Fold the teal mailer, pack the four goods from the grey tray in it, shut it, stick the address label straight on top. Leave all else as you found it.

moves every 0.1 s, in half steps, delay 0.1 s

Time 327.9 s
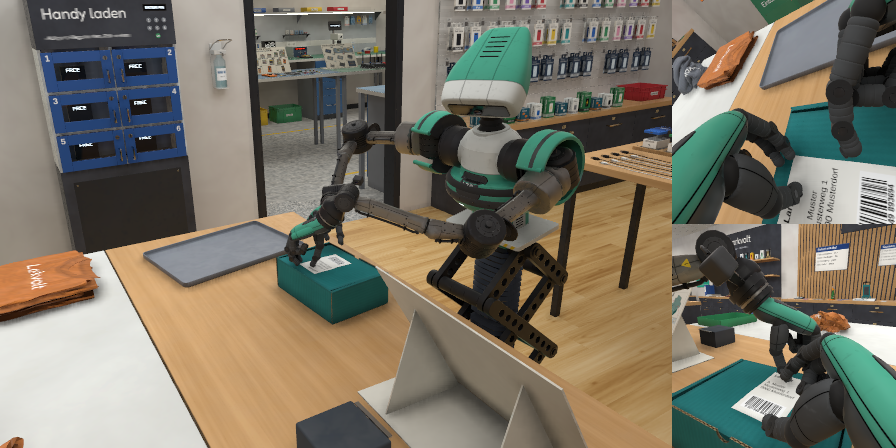C520 R497641608524561425436451440030t515516625i515578625m506544574r490540566l479539560e520599736 L480649588493600502594507466024t515473625i523434625m506433625r490460566l479461559e585622563

R502492514483496506500 L507514502
R497484521478496510500 L510514508e506522507
R486472541469496514500 L518514514e511534512
R472462567467496515500 L525516516e513546519
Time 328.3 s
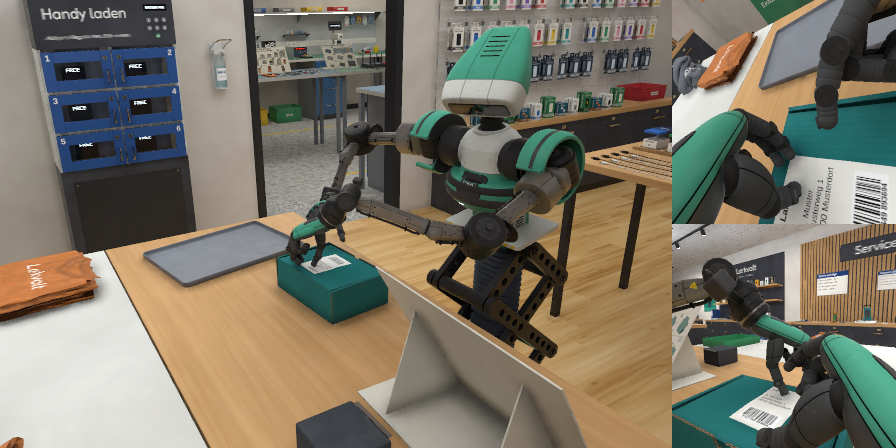C520 R496638611523552417441440446047t515505625i515589625m506544574r490540566l479539560e522601739 L481649589493600502594507466023t514472624i523434625m506433625r490460566l479461559e586624563

R459458587471496514500 L528516520t504507501e516548521
R449460596480496509500 L522514515t504508501e513538517
R440466596 L515514509
R444474585
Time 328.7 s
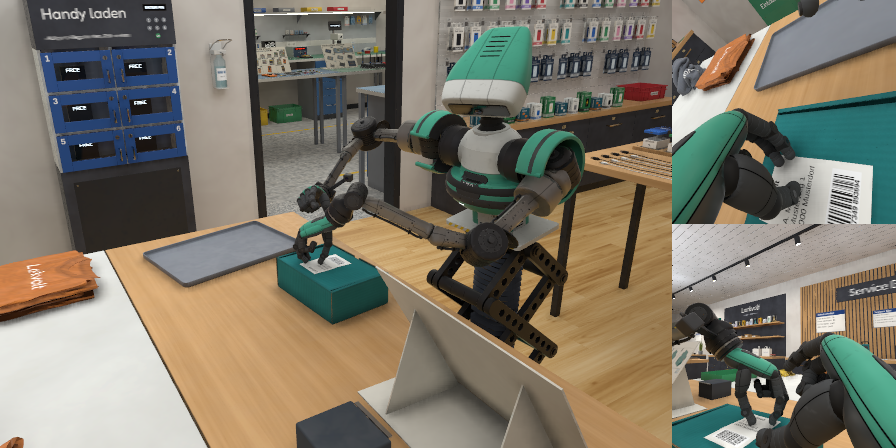C520 R486628631520538410448426457047t515504625i515589625m506544574r490540566l479539560e530598748 L485649592493600502594508466023t514471624i523434625m506433625r490460566l479461559e588632567

R455482564 Lt505509502
R471490541500500500500
R484494519
hold
